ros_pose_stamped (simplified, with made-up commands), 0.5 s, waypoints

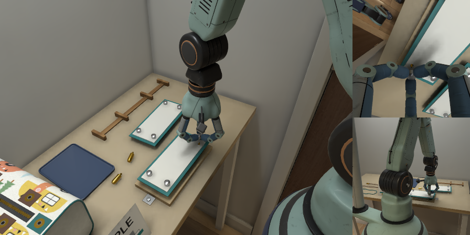R 311 -35 57, -1 0 -100, 98 18 0, 10, tips 0 -13 132, 11 6 132, -12 6 132. Base. Camera 12 346 540, 54 -54 -65, -72 -69 -3
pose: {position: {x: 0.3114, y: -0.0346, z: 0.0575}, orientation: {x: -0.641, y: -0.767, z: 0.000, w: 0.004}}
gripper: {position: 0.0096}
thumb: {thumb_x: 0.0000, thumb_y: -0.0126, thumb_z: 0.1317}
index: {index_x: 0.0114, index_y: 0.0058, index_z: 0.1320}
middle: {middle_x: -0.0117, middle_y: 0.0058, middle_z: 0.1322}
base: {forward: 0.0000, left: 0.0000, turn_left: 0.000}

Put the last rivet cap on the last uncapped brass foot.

pose: {position: {x: 0.3122, y: -0.0348, z: 0.0369}, orientation: {x: -0.640, y: -0.768, z: 0.000, w: 0.003}}
gripper: {position: 0.0000}
thumb: {thumb_x: 0.0000, thumb_y: -0.0099, thumb_z: 0.1299}
index: {index_x: 0.0058, index_y: 0.0033, index_z: 0.1288}
middle: {middle_x: -0.0060, middle_y: 0.0031, middle_z: 0.1287}
